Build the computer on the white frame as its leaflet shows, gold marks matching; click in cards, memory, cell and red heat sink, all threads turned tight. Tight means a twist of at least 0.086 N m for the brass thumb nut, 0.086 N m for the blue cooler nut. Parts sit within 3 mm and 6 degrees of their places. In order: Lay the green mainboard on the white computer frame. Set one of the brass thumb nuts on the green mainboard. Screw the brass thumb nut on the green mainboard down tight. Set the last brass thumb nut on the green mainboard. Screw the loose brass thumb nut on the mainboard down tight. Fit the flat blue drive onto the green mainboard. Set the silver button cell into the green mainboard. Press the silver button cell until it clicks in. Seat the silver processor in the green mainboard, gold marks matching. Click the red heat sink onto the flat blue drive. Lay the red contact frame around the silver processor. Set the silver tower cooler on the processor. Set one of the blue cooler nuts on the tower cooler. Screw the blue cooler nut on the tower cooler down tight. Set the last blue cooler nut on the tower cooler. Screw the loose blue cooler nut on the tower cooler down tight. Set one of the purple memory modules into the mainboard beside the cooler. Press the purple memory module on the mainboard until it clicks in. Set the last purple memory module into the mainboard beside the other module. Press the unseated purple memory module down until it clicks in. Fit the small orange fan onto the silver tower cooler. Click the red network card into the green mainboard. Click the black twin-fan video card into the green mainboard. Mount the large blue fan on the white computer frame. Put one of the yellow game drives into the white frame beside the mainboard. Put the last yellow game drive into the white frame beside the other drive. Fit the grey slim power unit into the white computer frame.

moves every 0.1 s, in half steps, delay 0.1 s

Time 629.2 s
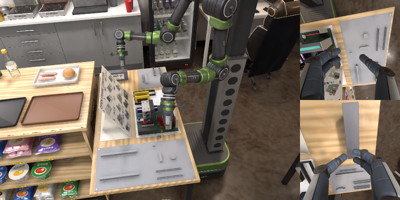C541 R440733625496600506488493599013t500485646i512514646m488514647e526673630 L516716460500600500487500401046t500532645i512469646m488469647e588680524

hold
hold
hold
hold
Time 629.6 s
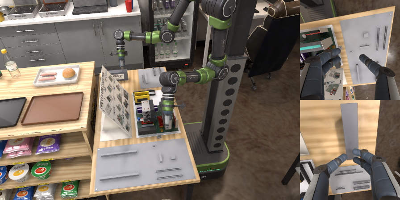C541 R439734626496600506488494599013t500485646i512514646m488514647e525673630 L515715461500600500487500401046t500532645i512469646m488469647e588680524

R491494499t500498500i500502500m500502500
R477494502499500497500t500490500i500510500m500510500
R455496505498502496500t500482500i500518500m500518500
R443502509498502496500t500478500i500522500m500522500
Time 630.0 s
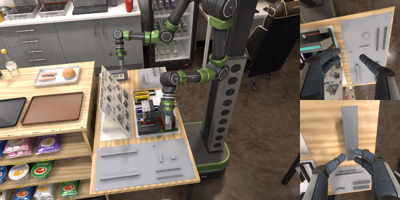C541 R437733626497600506488494599023t500479646i512519646m488519647e524672630 L516715460500600500487500401046t500532645i512469646m488469647e588680524

R445510509498502496500
R461516506
R480516502
R493512500
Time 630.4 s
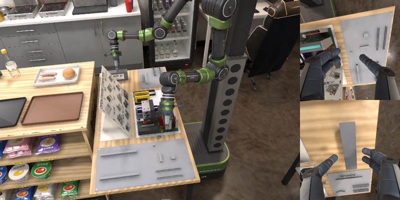C541 R428735627499600505489495599060t500460646i512538646m488538647e513666632 L515715460500600500487500401046t500532645i512469646m488469647e588680524

R500506500500500500500
hold
hold
hold
hold
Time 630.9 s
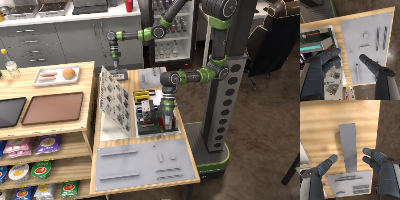C541 R428737627499600505489495599062t500460646i512538646m488538647e511665632 L515715460500600500487500401046t500532645i512469646m488469647e588680524

hold
R503508499
R503518499500502500500
R502532501
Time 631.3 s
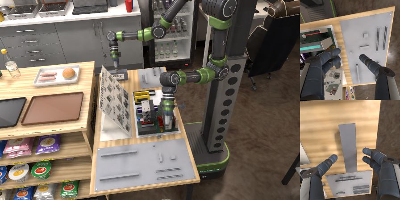C541 R428737627499600505489495599062t500460646i512538646m488538647e511665632 L515715460500600500487500401046t500532645i512469646m488469647e588680524

R502538501
R503538502
R504532500
R503522499
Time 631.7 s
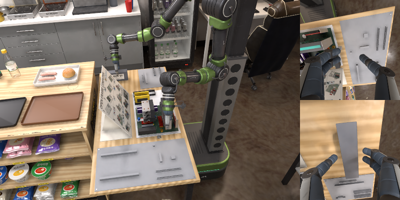C541 R428744627500600505490495599062t500460646i512538646m488538647e509664632 L515715460500600500487500401046t500532645i512469646m488469647e588680524

R503514499
hold
hold
R502500501
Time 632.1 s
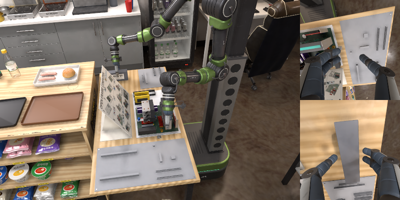C541 R428746627499600505490495599062t500460646i512538646m488538647e508663632 L515715460500600500487500401046t500532645i512469646m488469647e588680524

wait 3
Rt500508500i500492500m500492500
Rt500512500i500488500m500488500
Rt500512500i500488500m500488500
Rt500508500
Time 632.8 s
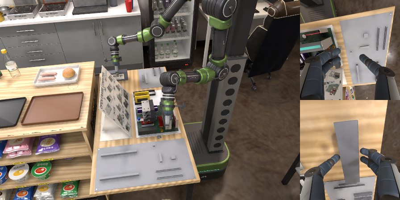C541 R428746627499600505490495599046t500468646i512531646m488531647e508663632 L515715460500600500487500401046t500532645i512469646m488469647e588680524

Rt500510497i500493498m500492498
Rt500522492i500484495m500483495
Rt500534484i500474491m500474490
Rt500535483i500472490m500472489
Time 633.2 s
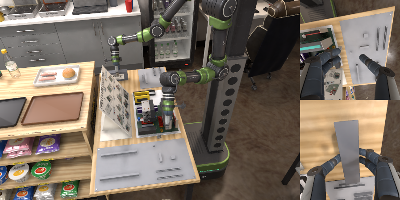C541 R428747627499600505490495599035t500474645i512526646m488526646e508663632 L515715460500600500487500401046t500532645i512469646m488469647e588680524

Rt500535483m500471489
Ri500472489
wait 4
R502494501
hold
hold
R506480499
R511464497
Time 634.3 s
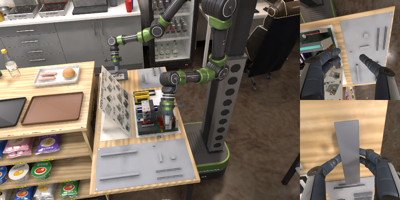C541 R428747627499600505490495599034t500475644i512525646m488525646e508663632 L515715460500600500487500401046t500532645i512469646m488469647e588680524

R530444490
R553436479
R584438463
R604450449
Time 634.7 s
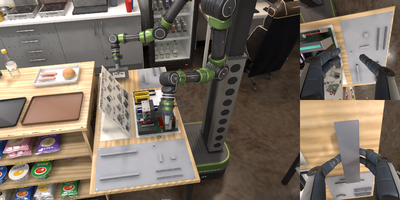C541 R431740626499600505490495599034t500475644i512525646m488525646e515668631 L515715460500600500487500401046t500532645i512469646m488469647e588680524

R613466438
R614480430
R609488419
R603494413500498500500
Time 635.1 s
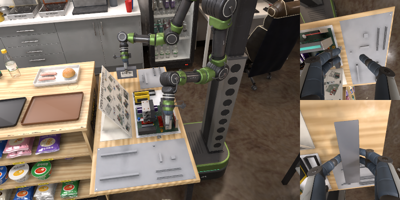C541 R449735616499600505490495599034t500475644i512525646m488525646e534677627 L515715460500600500487500401046t500532645i512469646m488469647e588680524

R597494405
R591496399
R583494392499500502500
R573496390
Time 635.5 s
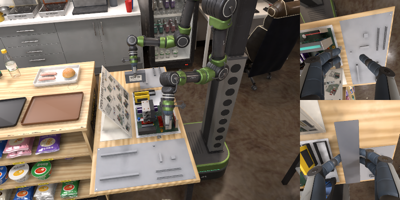C541 R466735601499600505489495599034t500475644i512525646m488525646e550680624 L515715460500600500487500401046t500532645i512469646m488469647e588680524

R561498394499500502500
R549502406
R535508428
R523512448
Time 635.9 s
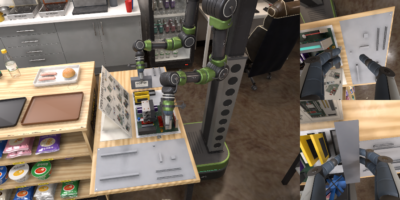C541 R477735583498600506489494599034t500475644i512525646m488525646e558681624 L515715460500600500487500401046t500532645i512469646m488469647e588680524

R512514470
R508510484
hold
hold
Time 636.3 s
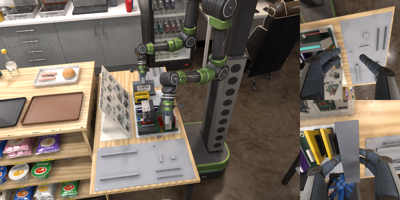C541 R480738576498600505489495599034t500475644i512525646m488525646e559681624 L515716460500600500487500401046t500532645i512469646m488469647e588680524

R502496501
hold
hold
hold
hold
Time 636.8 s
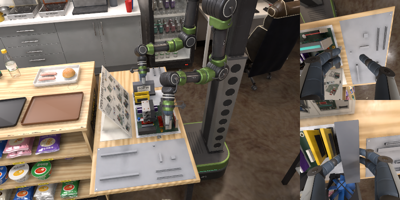C541 R480739576498600505489495599034t500475644i512525646m488525646e559681624 L515715460500600500487500401046t500532645i512469646m488469647e588680524

hold
hold
R503496499
hold
hold
R502494501t500534484i500471489m500470488
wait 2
R502494501502500501500
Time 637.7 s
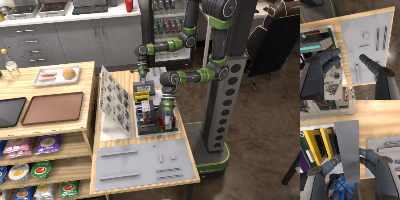C541 R480739576498600505489495599033t500475644i512525646m488525646e559681624 L515716460500600500487500401046t500532645i512469646m488469647e588680524

R503498499502500504500
R506502499502498504500
R507502500501498506500
R506502501
